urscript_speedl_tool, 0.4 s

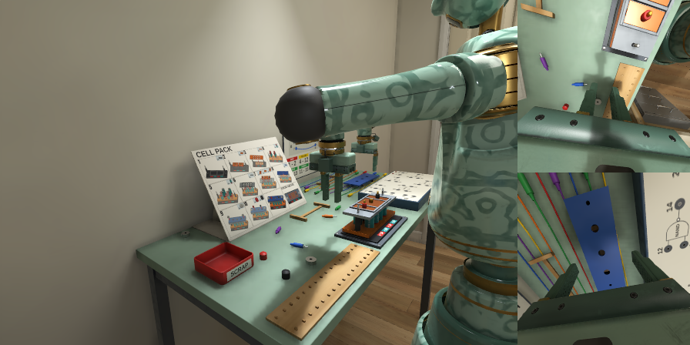R 494 308 1345, 1 100 0, 71 0 -71, 97. L 186 245 733, 1 100 0, 75 -1 -66, 24. Base. Camera 388, -1 22 97, 100 5 0

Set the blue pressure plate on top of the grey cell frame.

speedl(in_tool([0.004, -0.002, 0.040, -0.01, -0.01, 0.00]), a=5) # right
rq_move(30) # right
speedl(in_tool([-0.222, -0.044, -0.019, 0.00, 0.00, 0.00]), a=5) # left
rq_move(199) # left
set_base([0.000, 0.000, 0.000])
